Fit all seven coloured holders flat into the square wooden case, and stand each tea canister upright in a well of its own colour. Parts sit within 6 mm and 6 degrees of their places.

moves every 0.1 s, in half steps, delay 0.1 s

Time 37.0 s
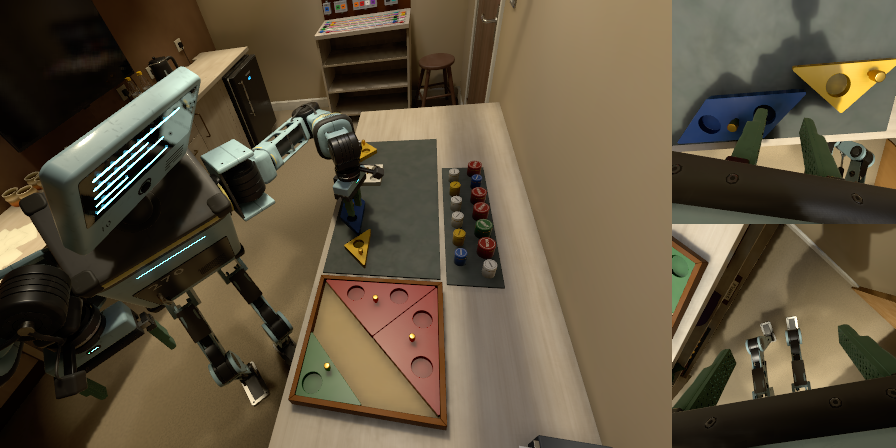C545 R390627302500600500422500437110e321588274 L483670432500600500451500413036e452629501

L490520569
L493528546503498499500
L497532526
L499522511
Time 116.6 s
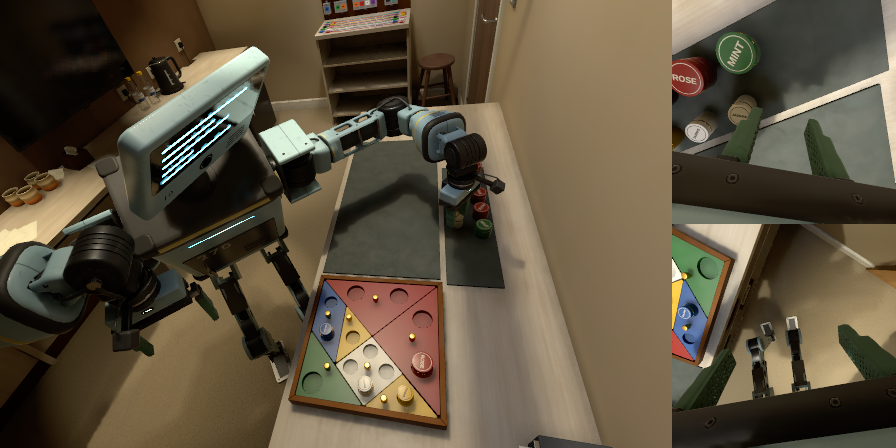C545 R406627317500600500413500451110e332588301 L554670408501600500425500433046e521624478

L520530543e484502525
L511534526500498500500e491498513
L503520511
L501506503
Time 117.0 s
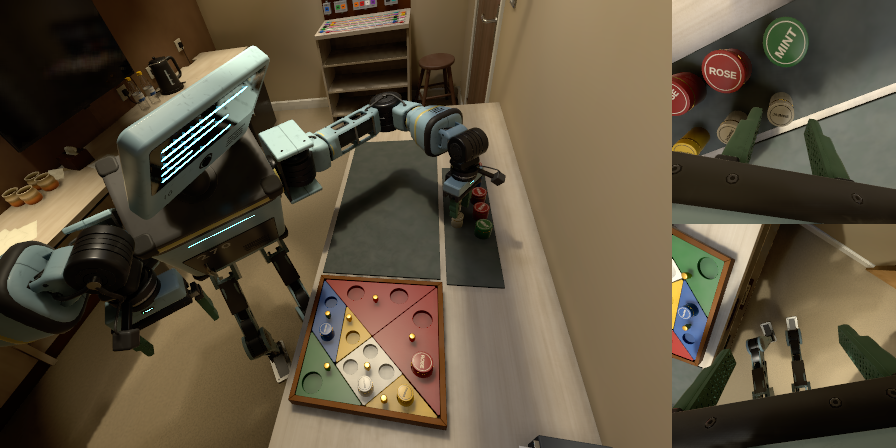C545 R406627317500600500413500451110e332588301 L558676419500600500426500433046e517624485

hold
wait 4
L498500499
hold
hold
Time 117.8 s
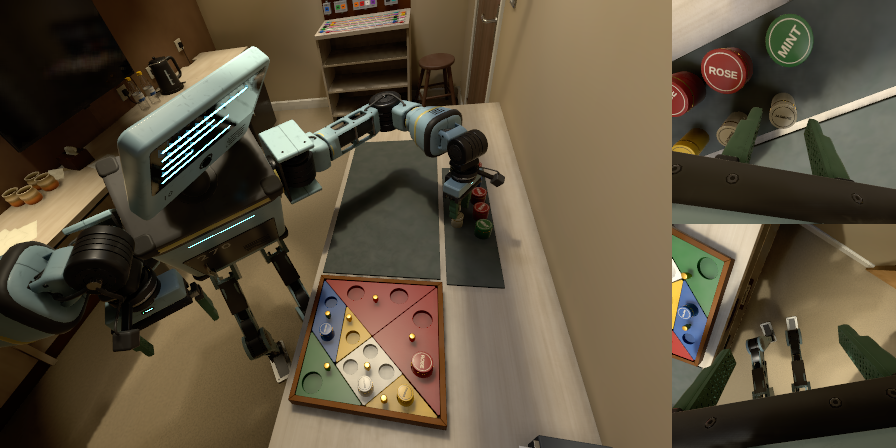C545 R406627317500600500413500451110e332588301 L558677419500600500426500433046e517624485

hold
L500512500
L500526500
L500532500
L502532501
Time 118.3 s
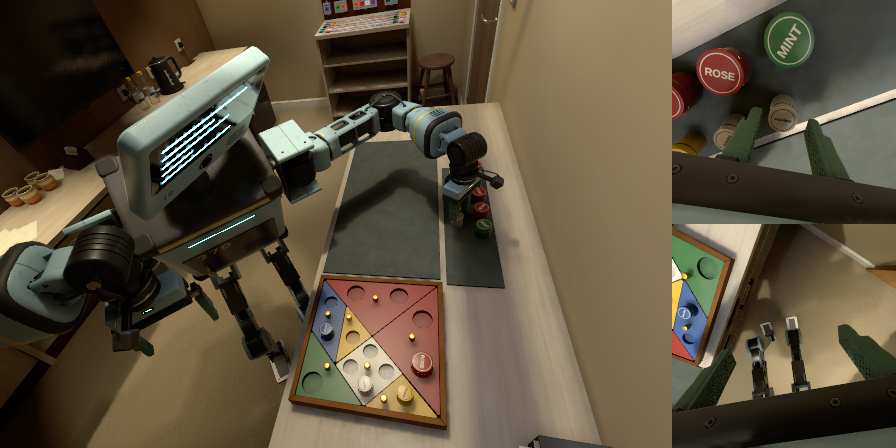C545 R406627317500600500413500451110e332588301 L558680419500600500426500433046e517624485

L501524498
L501516498500500500476
L500508500
L500504500
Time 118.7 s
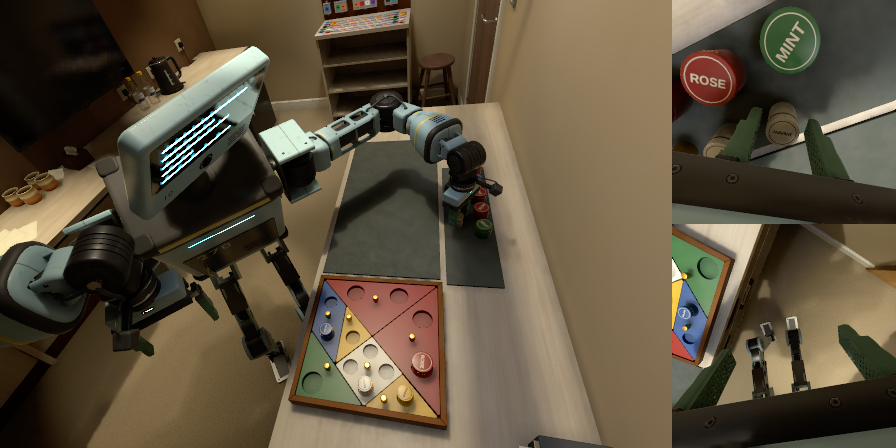C545 R406627317500600500413500451110e332588301 L558685419500600500426500433045e517624484

hold
hold
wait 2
L500472500
L496442498
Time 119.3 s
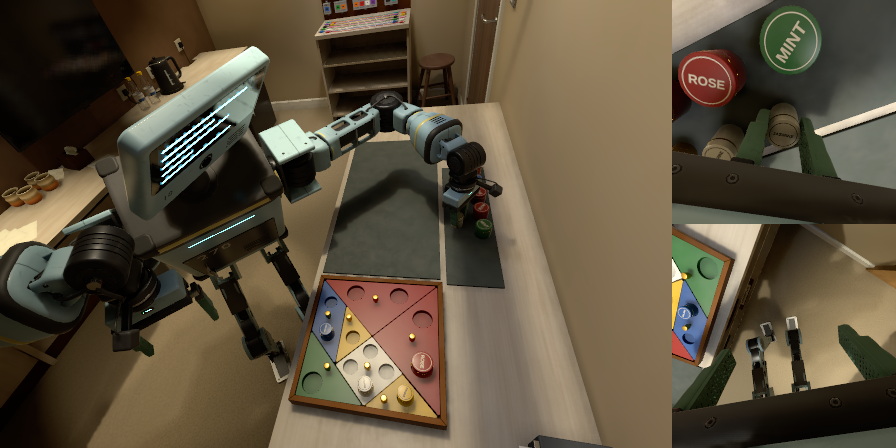C545 R406627317500600500413500451110e332588301 L558685419500600500426500433031e517624484

L484426482
L470428463
L450446441
L436470424
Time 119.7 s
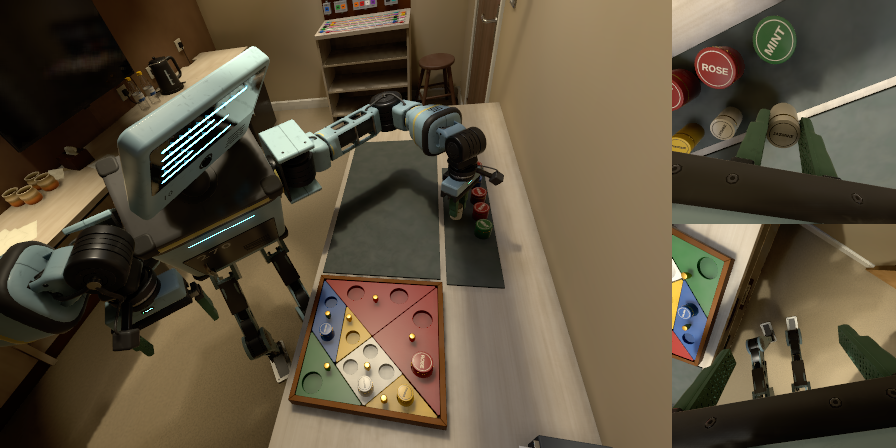C545 R406627317500600500413500451110e332588301 L555671415501600500426500433031e518623483

L431488417
L429496416
L429500416
L429500413499502502500
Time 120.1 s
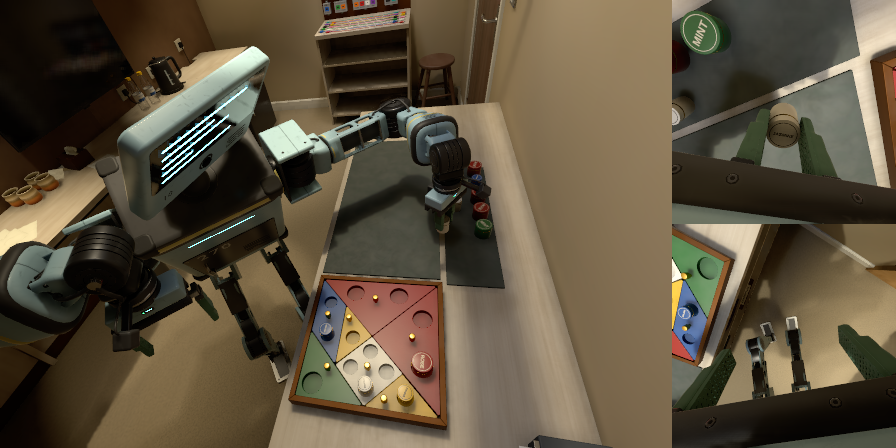C545 R406627317500600500413500451110e332588301 L541667398501600500426501433031e524625472

L428500415
L429500416e524506413
L431500417500500500500e519502410
L429498416
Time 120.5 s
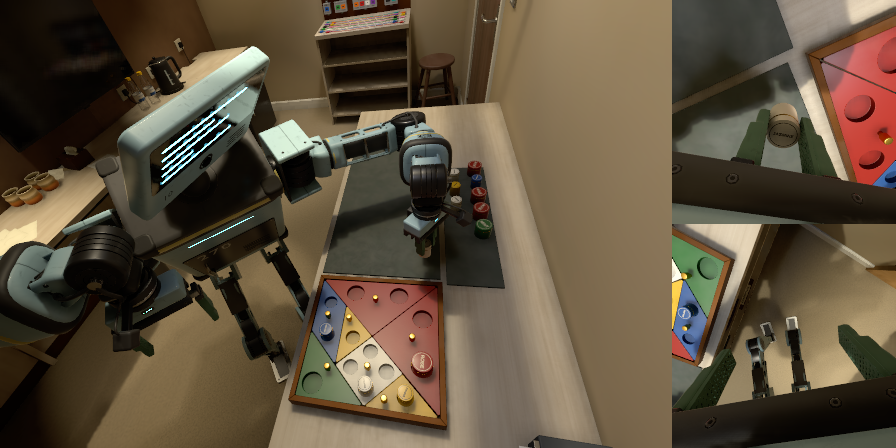C545 R406628317500600500413500451110e332588301 L525667379500600500426500433031e530627455

L429500416
L429500416
L431500417
L429500416e487496398
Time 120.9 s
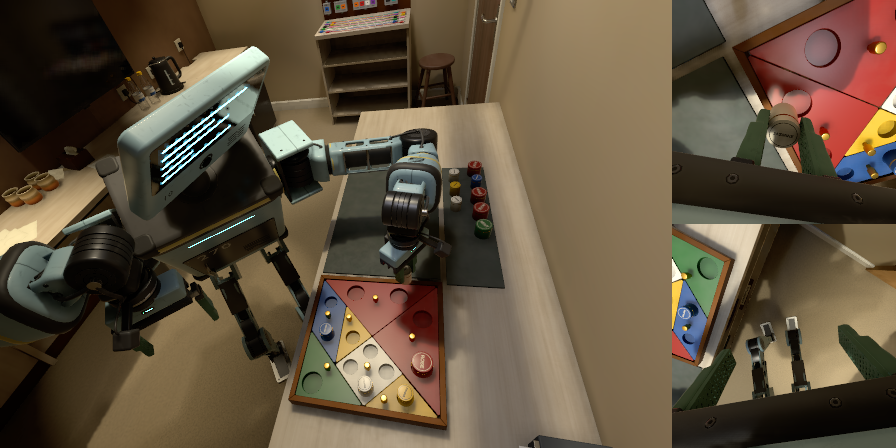C545 R406627317500600500413500451110e332588301 L510667361500600500426500433031e533629432

L429500416
L429498416
L431500417
L429500416500502500500
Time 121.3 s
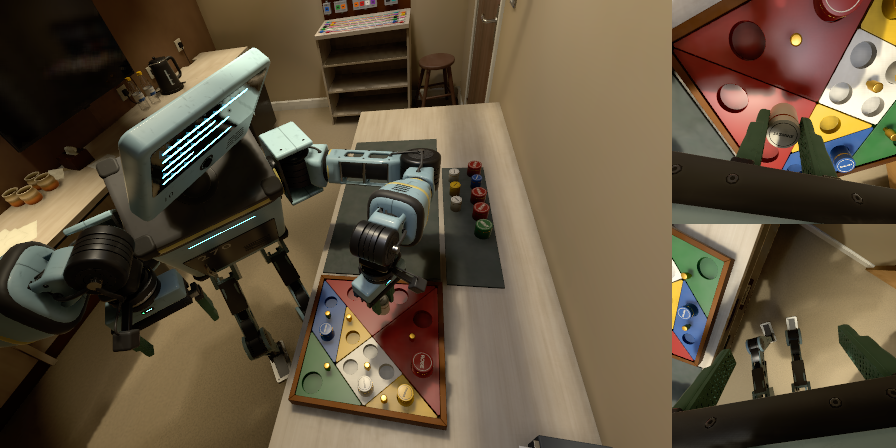C545 R406627317500600500413500451110e333588301 L494667342500600500426500433031e528629409

L430502419
L434508421
L449526438e459502441
L464540458
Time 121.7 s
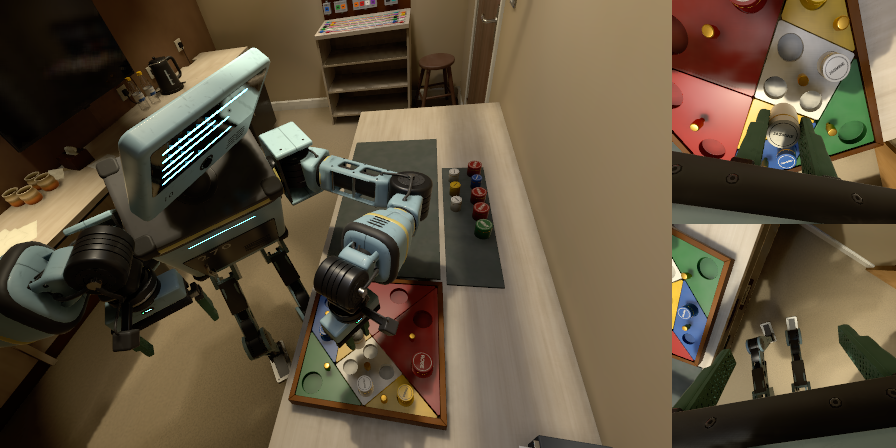C545 R406627317500600500413500451110e333588301 L479668324500600500425500434031e518629388

L482546479
L495544493
L500526500
hold
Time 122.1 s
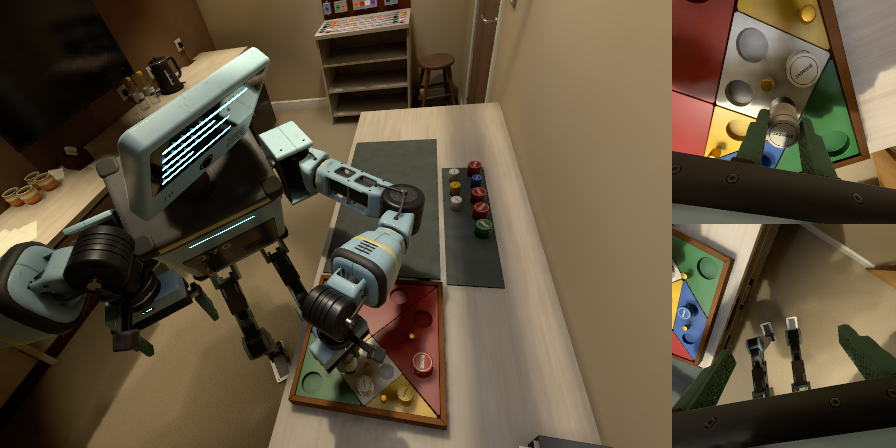C545 R406628317500600500413500451110e333588301 L474677318500600500425500434031e514633383

L502500501
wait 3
L500500500
L500502500
L500506500
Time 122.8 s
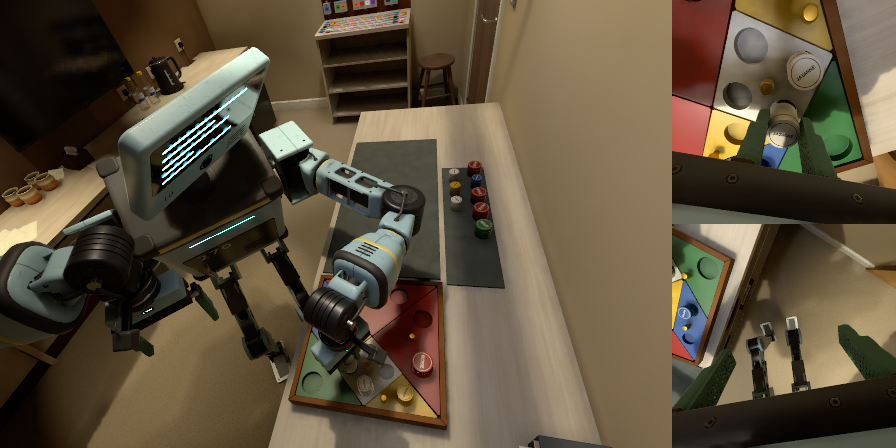C545 R406627317500600500413500451110e332588301 L474678318500600500425500434031e514633383

L500510500
L500510500
L500510500
L500512500
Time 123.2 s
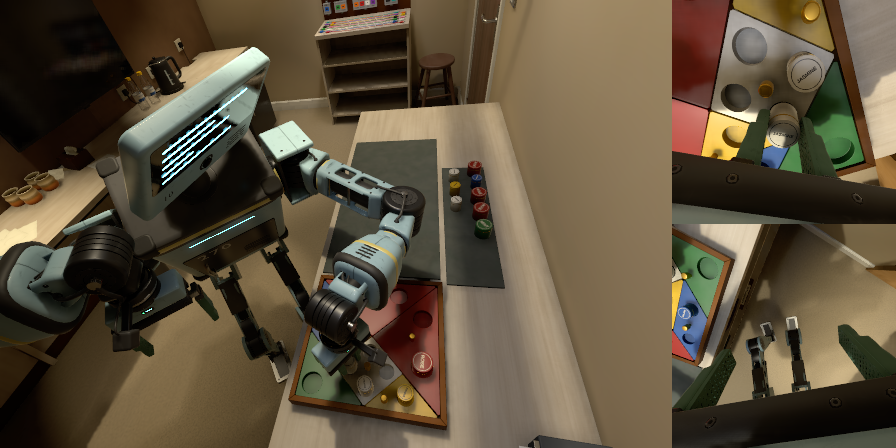C545 R406627317500600500413500451110e332588301 L474680318500600500425500434031e514634384

L500512500
L500512500
hold
L500502500
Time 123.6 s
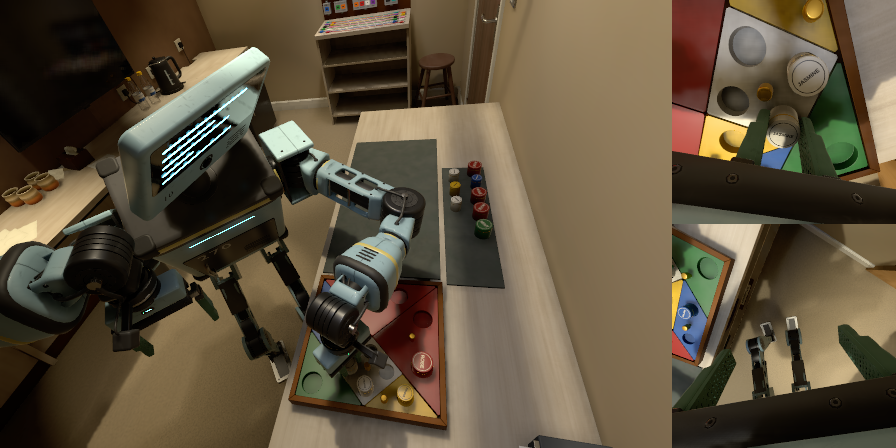C545 R406627317500600500413500451110e332588301 L474682318500600500425500434031e514635384

hold
hold
L500500500500500500510
hold
L500498500
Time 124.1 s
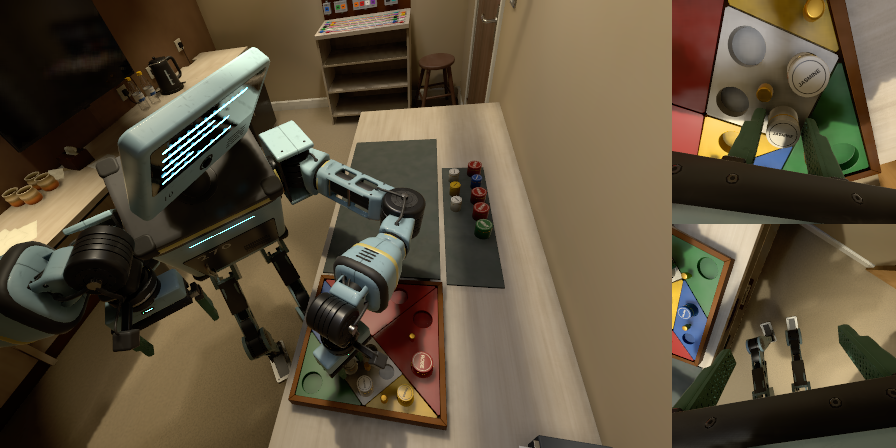C545 R406627317500600500413500451110e332588301 L474682318500600500425500434041e514636384

hold
hold
hold
L500472500
L504444502500500500518
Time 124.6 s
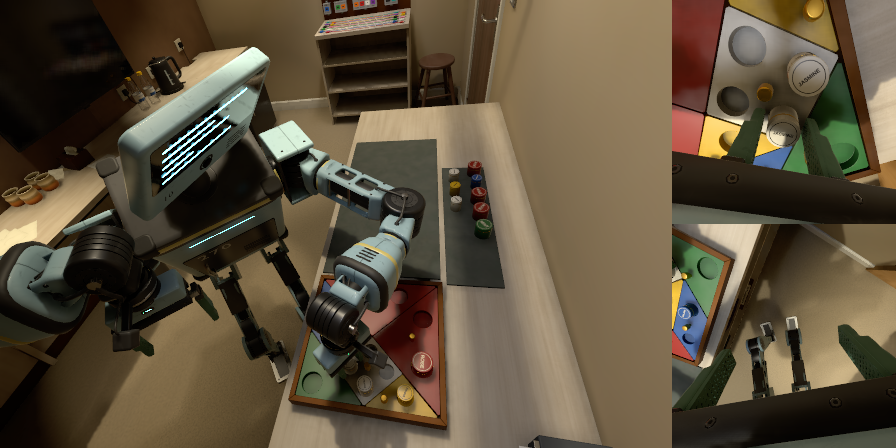C545 R406627317500600500413500451110e332588301 L474682318500600500425500434041e514635384

L523440521500504500500
L547454544500510500500
L568474560500514500500e546484566
L576490566500516500500e549492581
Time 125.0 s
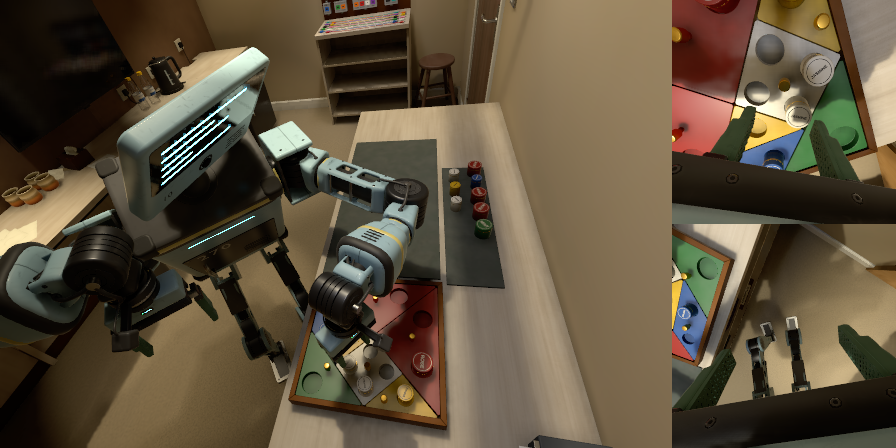C545 R406627317500600500413500451110e332588301 L479671323500600500423500437059e518631388

L578498570500518500500e545502586
L578502570502520501500e539502587
L578502570502518501500e534498589
L578500570500518500500
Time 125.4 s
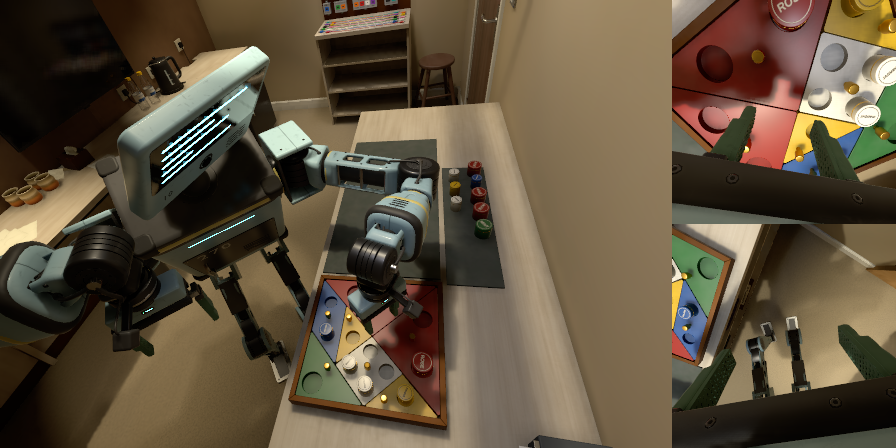C545 R406628317500600500413500451110e332588301 L496670338500600499415500448059e527630407

L578498570500518500500
L576500569500518500500
L576502569501518498500
L578502570501518498500
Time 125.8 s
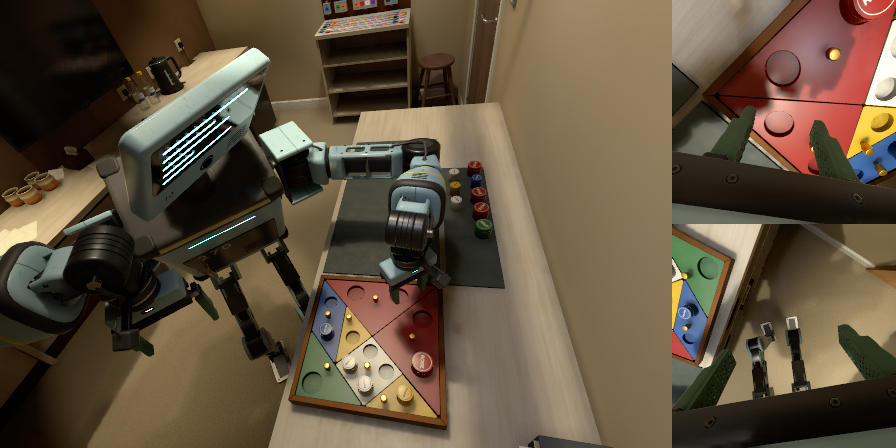C545 R406627317500600500413500451110e332589301 L513670353500600499408499460059e532630427

L578500570500518500500e499490577
L580500571500518500500e496488575
L578500570500518500500e492492573
L576500569500518500500e491494563
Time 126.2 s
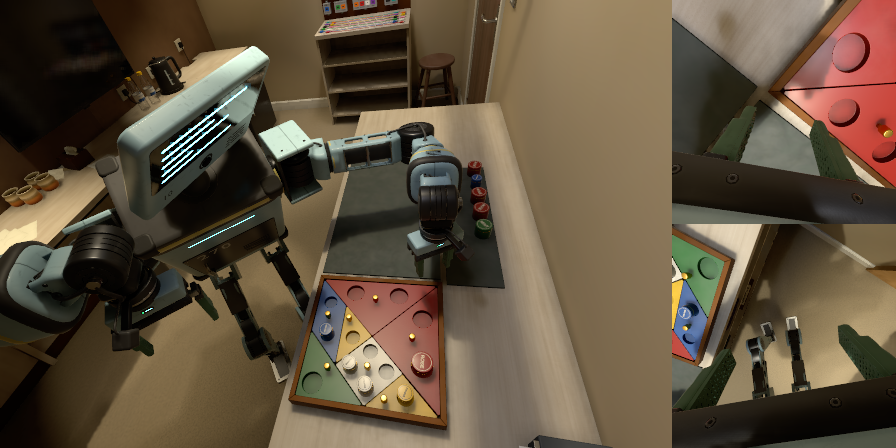C545 R406627317500600500413500451110e332588301 L531670369500600499404500473059e532628445

L578500570501518498500
L578500570501518498500
L578500570500518500500
L578502570500518500500
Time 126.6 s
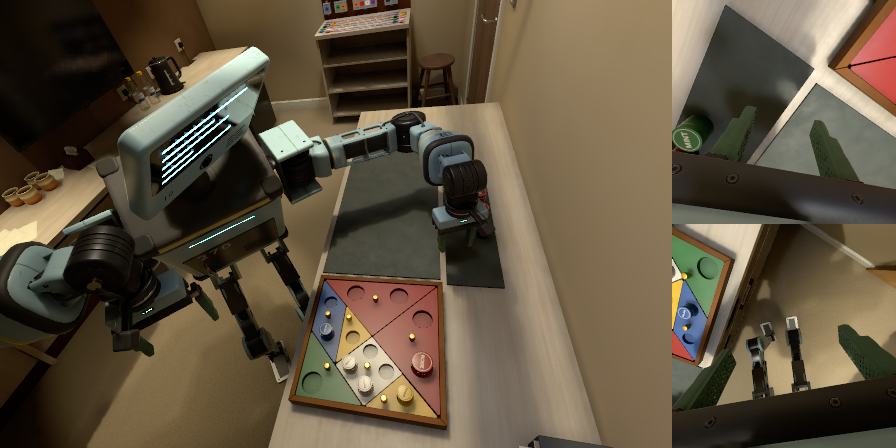C545 R406627317500600500413500451110e332588301 L548670385500600500401500487059e530627459

L576502569501520498500
L574504565501520498500
L564512558501518498500
L550520546500518500500
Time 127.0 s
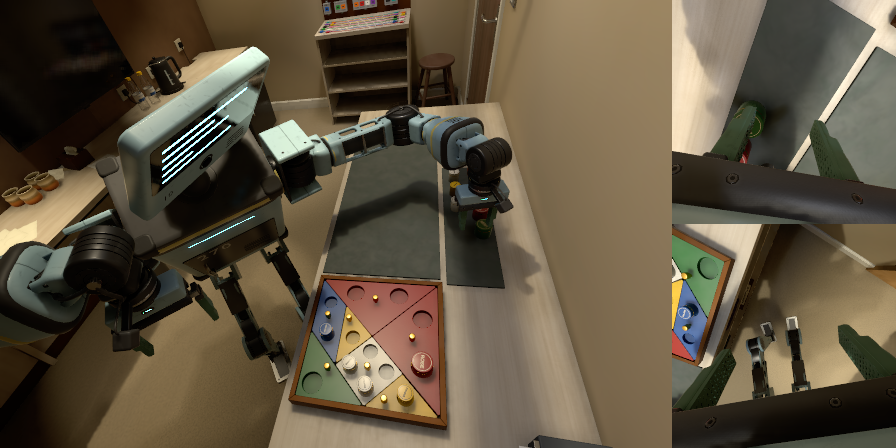C545 R406627317500600500413500451110e332588301 L565670400500600500400500501059e527626466

L534528530500516500500
L518532517501512498500
L508520507
hold
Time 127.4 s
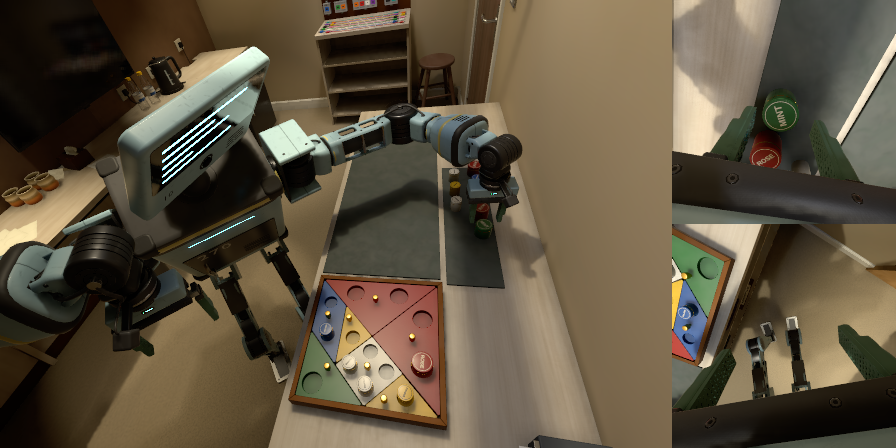C545 R406627317500600500413500451110e332588301 L573676407500600500401500513059e526627468

L500502500
hold
L500502500
L500512500
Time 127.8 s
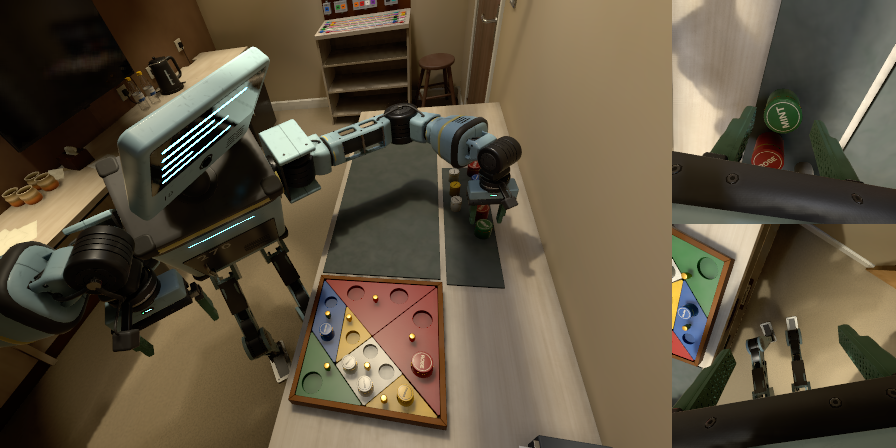C545 R406627317500600500413500451110e332588301 L573677407500600500401500514059e526627468

L500524500
L500532500
L502532501
L500524500
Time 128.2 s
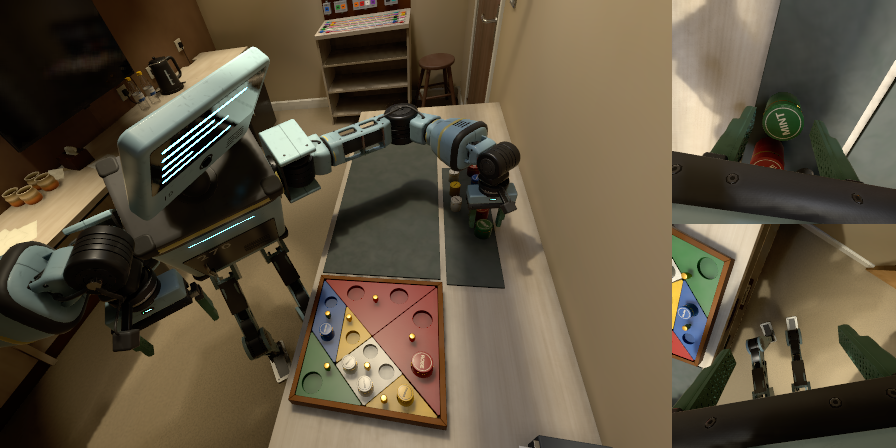C545 R406627317500600500413500451110e332588301 L573681407500600500401500514059e526627469

L500514500500500500475
L500508500
L500504500
hold
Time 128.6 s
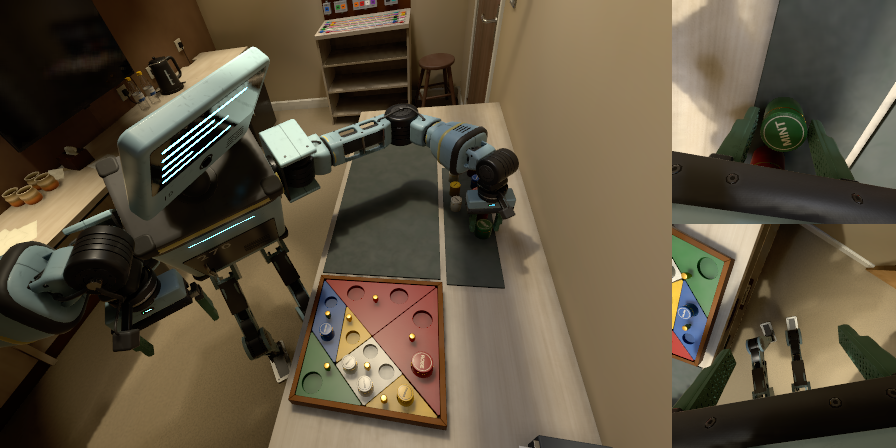C545 R406627317500600500413500451110e332588301 L573685407500600500401500514045e526627468

hold
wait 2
L500472500
L497444496
L483428486
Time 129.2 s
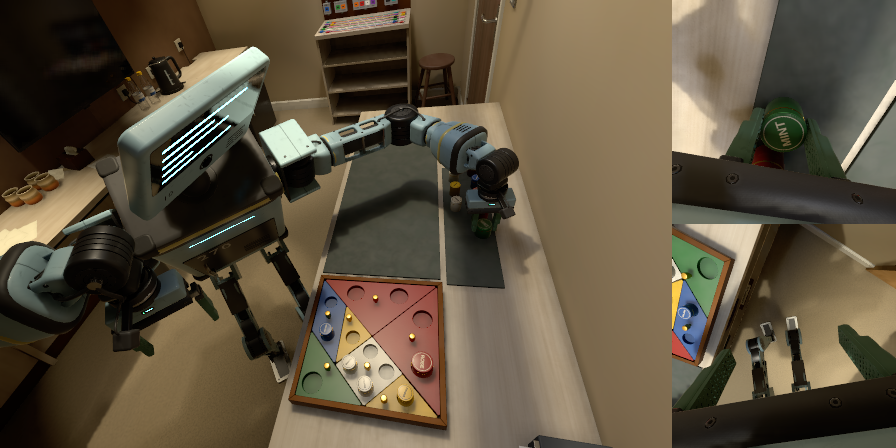C545 R406628317500600500413500451110e332588301 L573683407500600500401500514042e526627469

L462426470
L441444454
L423468440
L418488433499502502500
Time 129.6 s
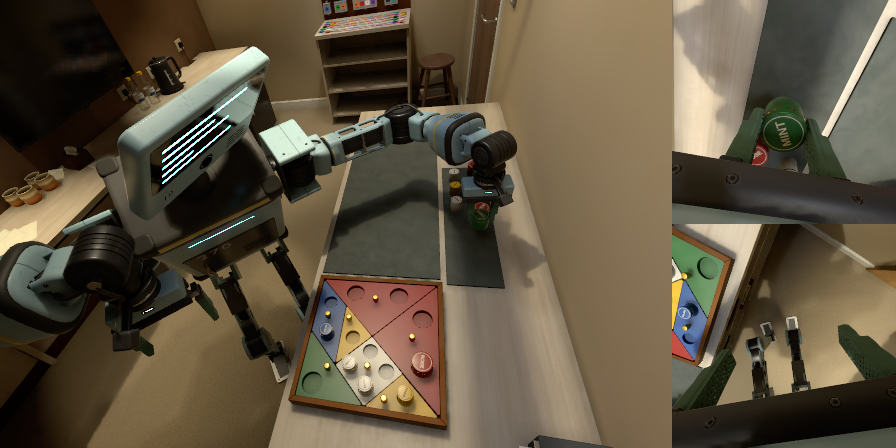C545 R406627317500600500413500451110e332588301 L565669401501600500401501513042e527626467

Re500500500 L415496431e510500469
L414500433e513498464
L414498433
L415500434
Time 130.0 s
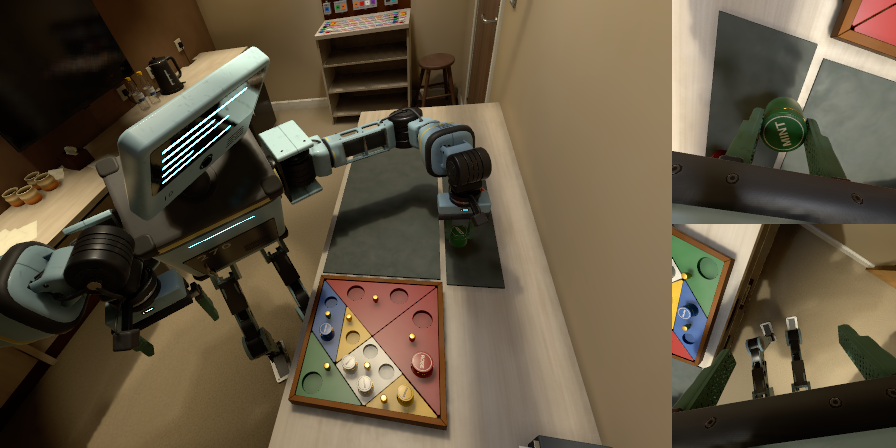C545 R406627317500600500413500451110e333588301 L547667386501600500401501514042e529626460

L416500432
L414500433
L414500433
L415500434e505502423
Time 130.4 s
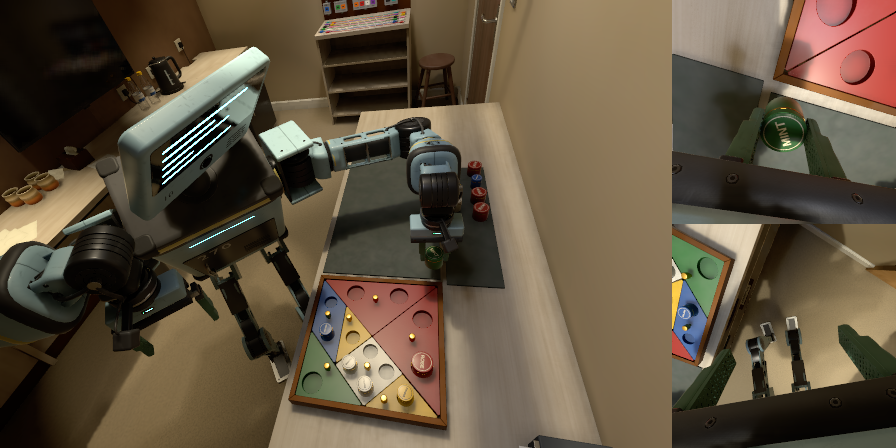C545 R406627317500600500413500451110e333588301 L528667372501600500401501514042e532628447

L415500434e500498416
L414498433e496502411
L414500433e491502408
L415500434
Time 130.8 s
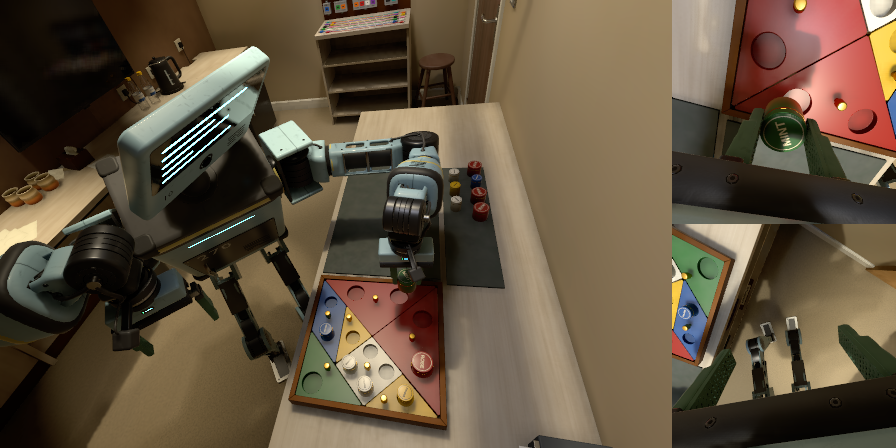C545 R406627317500600500413500451110e333588301 L509667357500600500401500514042e532629428

L415498431
L414500433
L415500434
L414500433e457494408
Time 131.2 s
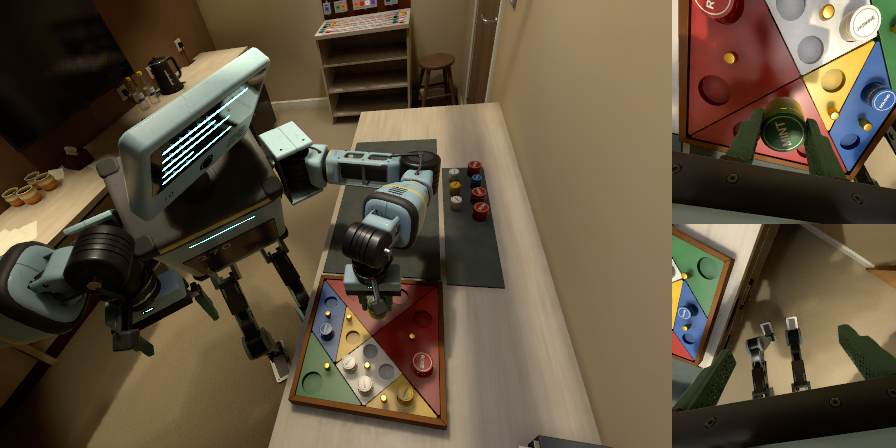C545 R406627317500600500413500451110e333588301 L490667342500600500401500514042e528629407

L415500434e452490412
L415500434
L415500434500502500500
L415500434
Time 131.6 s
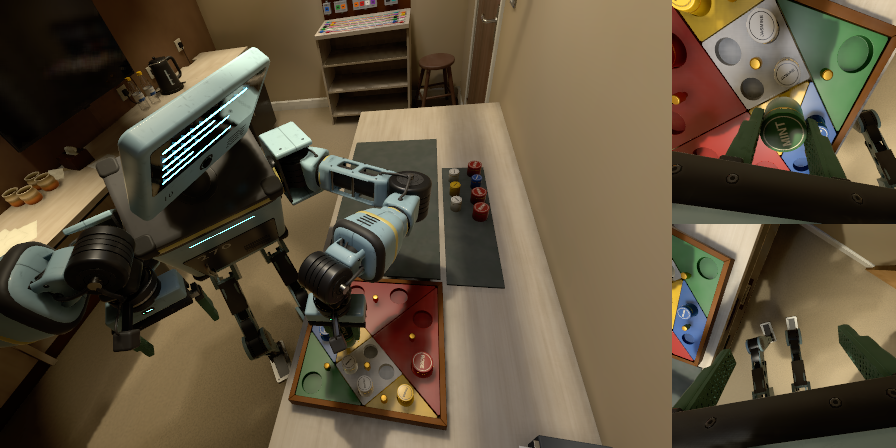C545 R406628317500600500413500451110e333589301 L471667327500600500401500514042e517628387

L418508437
L436524450
L457540465e465510472
L479546484e485516490
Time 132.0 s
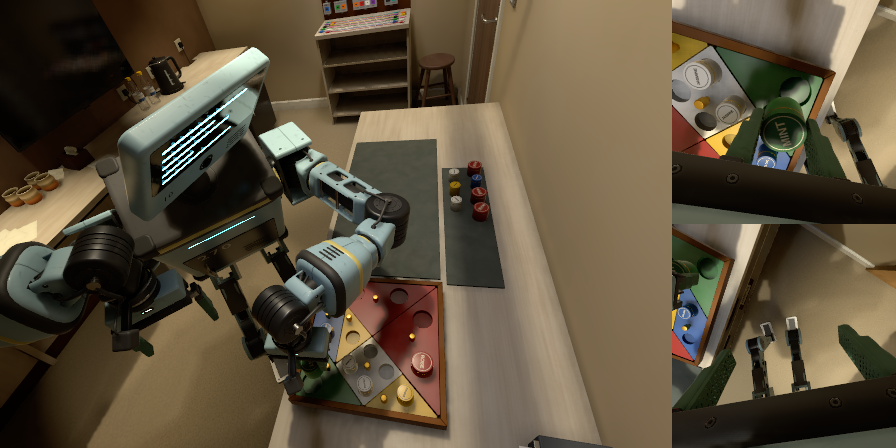C545 R406627317500600500413500451110e333588301 L454669313500600500401500515042e503629372

L496542495
L500528500
hold
hold
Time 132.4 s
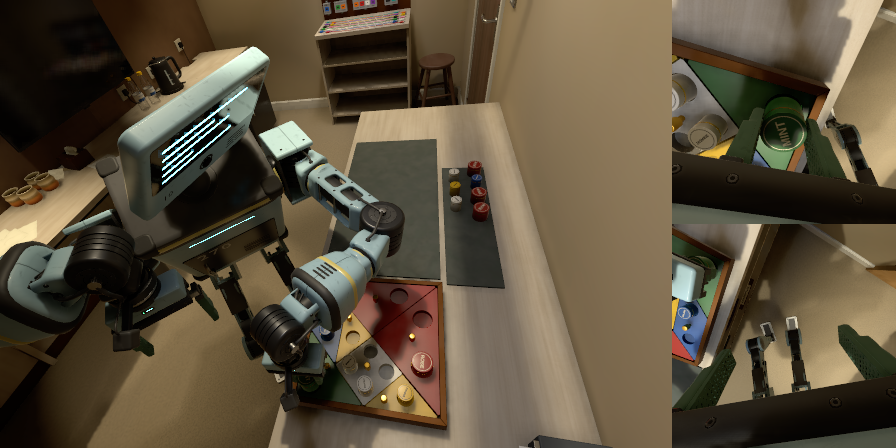C545 R406628317500600500413500451110e332588301 L452678311500600500401500515042e501632370

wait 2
L500502500
L500506500
L500510500
L500510500
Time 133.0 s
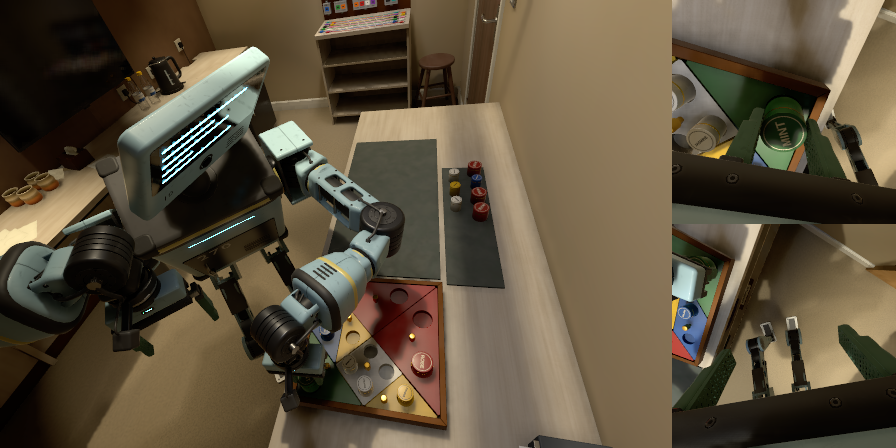C545 R406627317500600500413500451110e332588301 L452678311500600500401500515042e501633371

L500512500
L500512500
L500512500
L500510500
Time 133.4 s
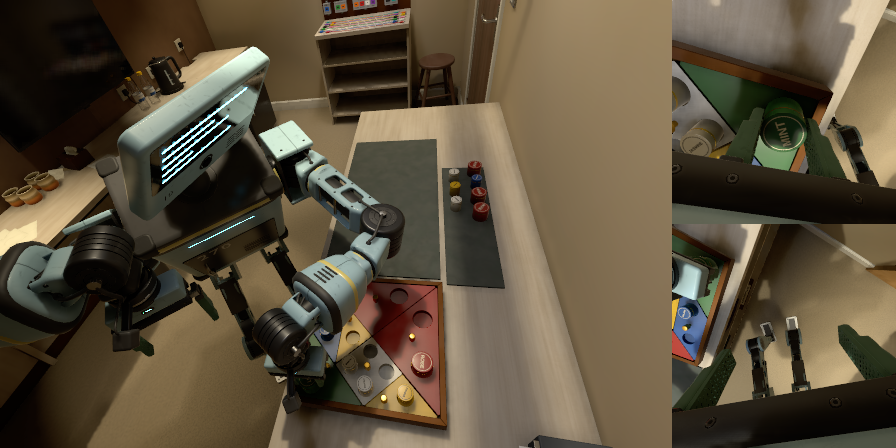C545 R406627317500600500413500451110e332588301 L452681311500600500401500515042e501634371

L502506501
hold
L500500500
hold
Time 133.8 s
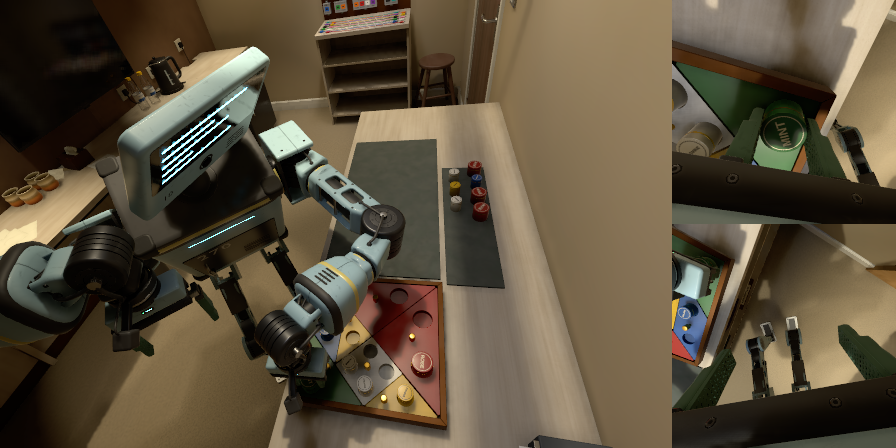C545 R406627317500600500413500451110e332588301 L452682311500600500401500515042e501635371

L498500499500500500511
hold
L500498500
hold
hold
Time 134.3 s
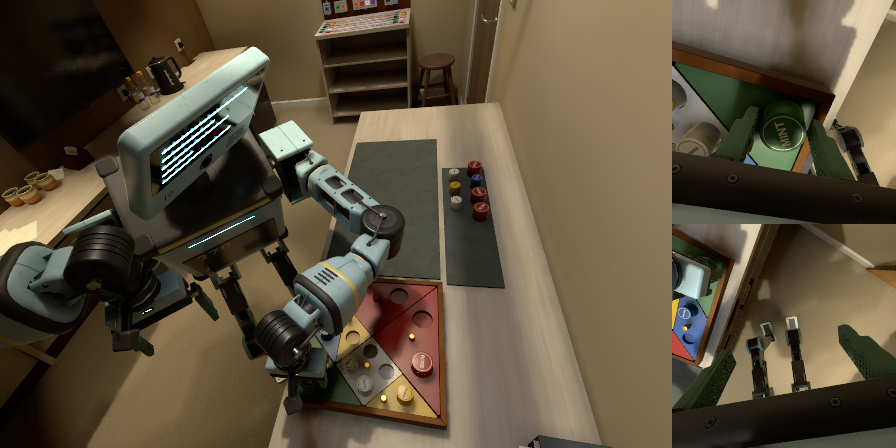C545 R406627317500600500413500451110e332588301 L452682311500600500401500515053e501635371

hold
L500470500
L504442505500500500494
L522440526
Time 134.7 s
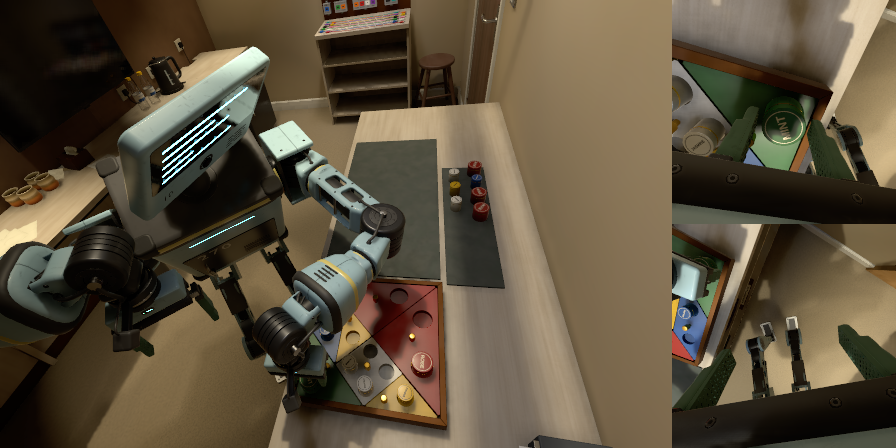C545 R406628317500600500413500451110e332588301 L452678311500600499401500515053e501634371

L545454552
L564474571e568488564
L571492579e573496579
L573500583e568504585
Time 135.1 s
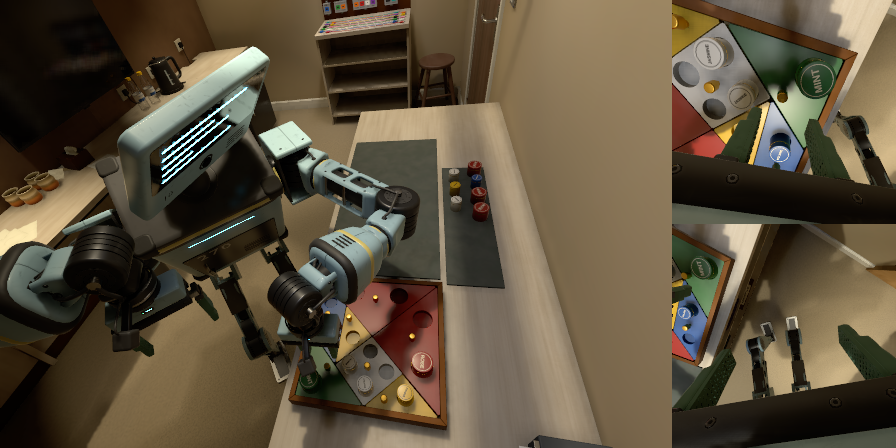C545 R406627317500600500413500451110e332588301 L463669324500600499401500515047e510629379

L573500583e562506591
L575502584e557504597
L575502584e551502603
L573500583
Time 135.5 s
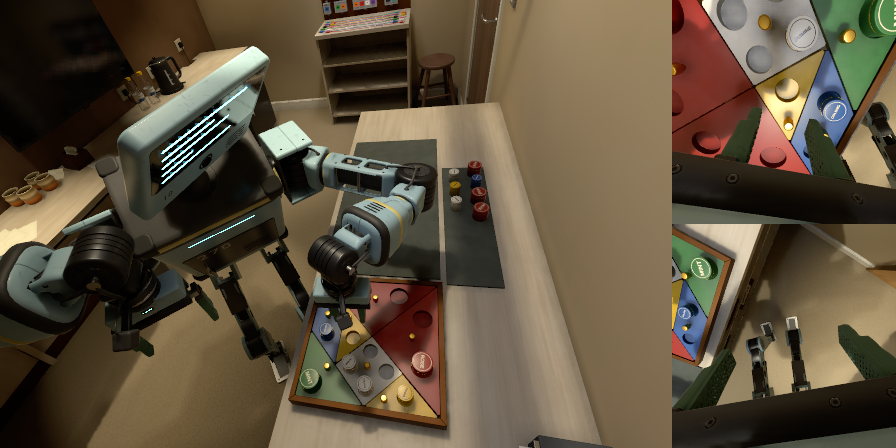C545 R406628317500600500413500451110e332588301 L479670342500600499401500515047e524630399

L573500583
L573502583
L573500583
L573500583500498500500
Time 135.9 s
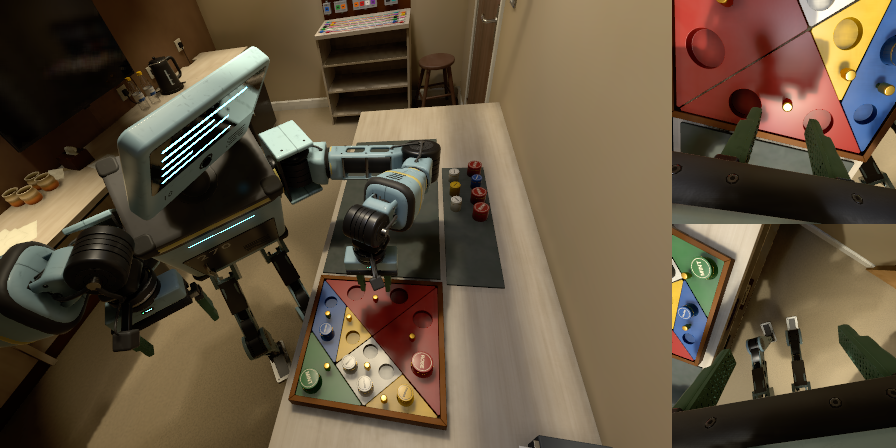C545 R406627317500600500413500451110e332588301 L495670360500600499401500515047e532630423

L573500583
L573500583
L575500584
L573500583
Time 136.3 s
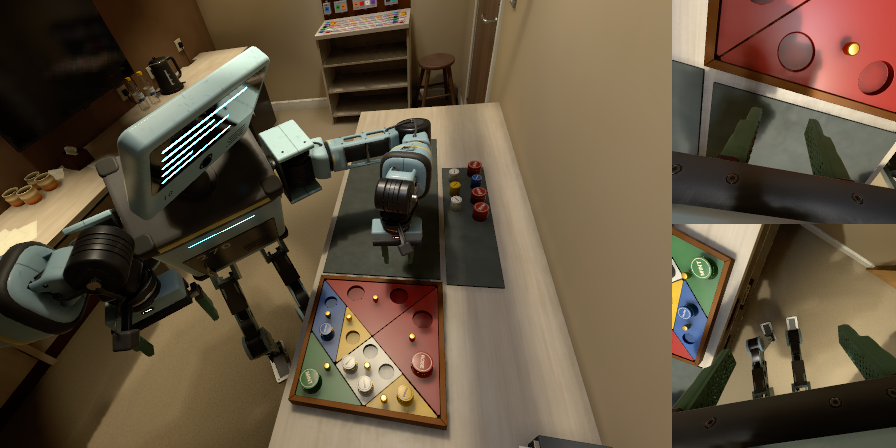C545 R406627317500600500413500451110e332588301 L511670379500600499401500514047e532629450

L572500582
L573500583
L575502584
L575500584e462488570
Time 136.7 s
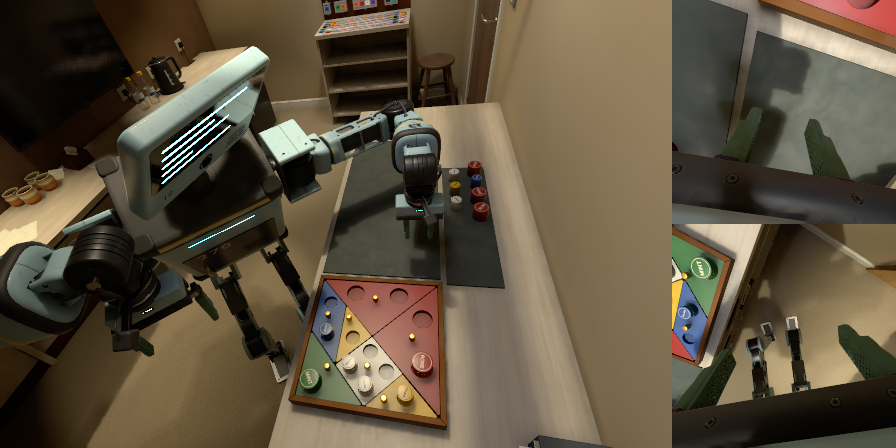C545 R406627317500600500413500451110e332588301 L527670397500600499401500514047e525625472

L573500583e462496561
L572500580
L573502583
L573502583
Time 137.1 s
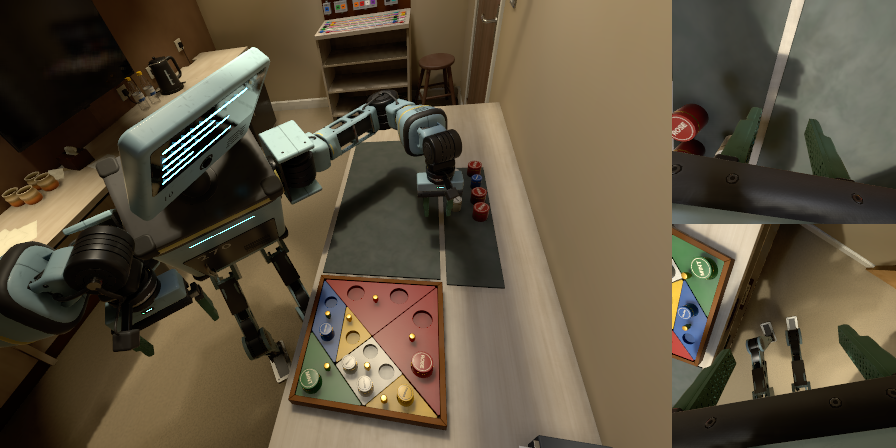C545 R406627317500600500413500451110e332588301 L543670416500600500401500514047e516623486

L572504582
L562510570501498498500e481500522
L549520556e488504514
L535530537
